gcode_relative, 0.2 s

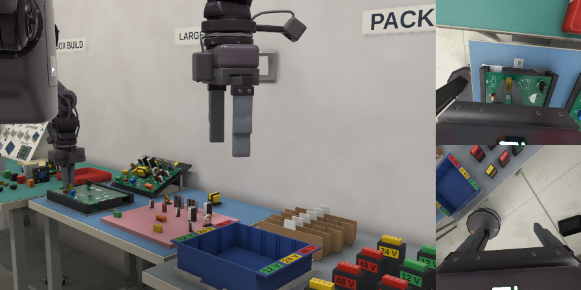R 389 -424 322, 0 0 -100, 0 -100 0, 110. L 109 572 38, 1 0 -100, 84 54 0, 9. Base. Camera 230 -999 409, 24 96 -16, 97 -24 0

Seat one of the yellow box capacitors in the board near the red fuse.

T2 G91 G1 X0.1 Y0.0 Z-1.8 A0.0 B0.0 C0.0 S6.2
